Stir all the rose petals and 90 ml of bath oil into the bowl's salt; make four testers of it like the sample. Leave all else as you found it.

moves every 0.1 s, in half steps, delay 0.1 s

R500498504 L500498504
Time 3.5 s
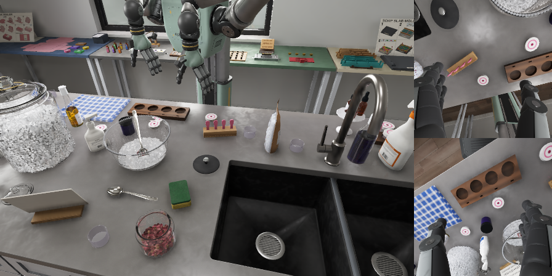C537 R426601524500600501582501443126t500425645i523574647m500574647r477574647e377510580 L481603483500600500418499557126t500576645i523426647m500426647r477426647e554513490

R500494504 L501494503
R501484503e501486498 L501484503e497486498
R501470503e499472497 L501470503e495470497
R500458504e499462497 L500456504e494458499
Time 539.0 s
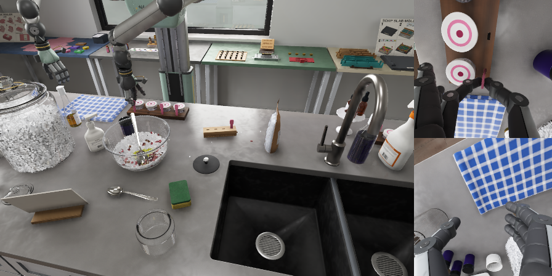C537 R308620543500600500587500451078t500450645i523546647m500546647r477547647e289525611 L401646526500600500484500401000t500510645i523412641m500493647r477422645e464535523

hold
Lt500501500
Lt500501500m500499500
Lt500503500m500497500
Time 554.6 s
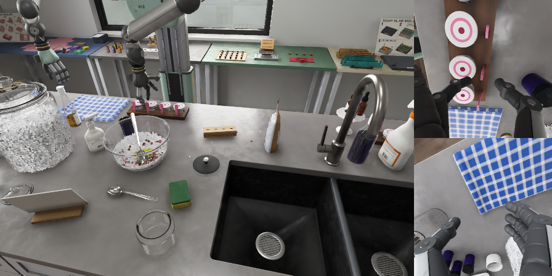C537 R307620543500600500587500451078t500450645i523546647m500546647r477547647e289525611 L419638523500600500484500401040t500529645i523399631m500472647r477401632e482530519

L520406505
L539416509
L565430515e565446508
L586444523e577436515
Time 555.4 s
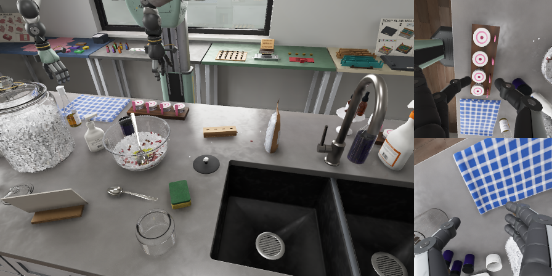C537 R308619543500600500587500451078t500450645i523546647m500546647r477547647e289525611 L444610529500600499484499401040t500529645i523399631m500472647r477401632e510508525

L518490506
hold
L502500501
hold
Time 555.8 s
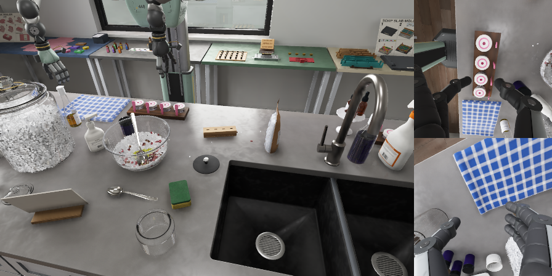C537 R307620543500600500587500451078t500451645i523546647m500546647r477547647e289525611 L445609530500600500484500401040t500529645i523399631m500472647r477401632e512508526

hold
hold
hold
hold
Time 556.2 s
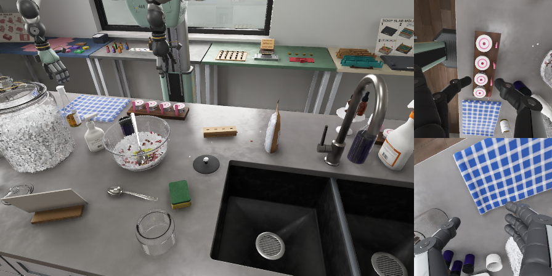C537 R308619543500600500587500451078t500450645i523546647m500546647r477547647e289525611 L446609530500600500484500401040t500529645i523399631m500472647r477401632e512508526

hold
hold
hold
hold
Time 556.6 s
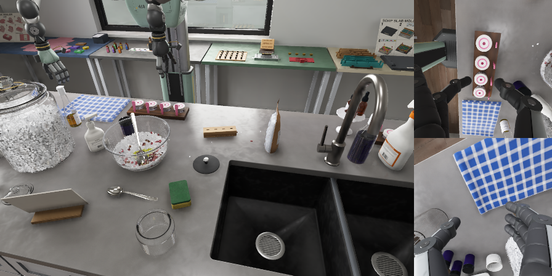C537 R307620543500600500587500451078t500450645i523546647m500546647r477547647e289525611 L446609530500600500484500401040t500529645i523399631m500472647r477401632e512508526

hold
hold
hold
hold
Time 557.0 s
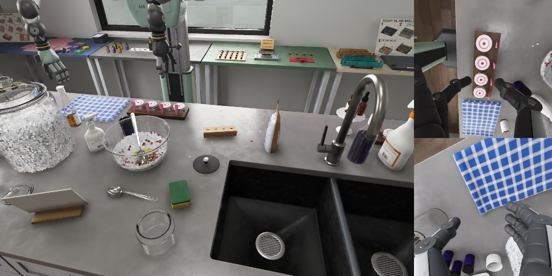C537 R308620543500600500587500451078t500451645i523546647m500546647r477547647e289525611 L446609530500600500484500401040t500529645i523399631m500472647r477401632e512508526

done
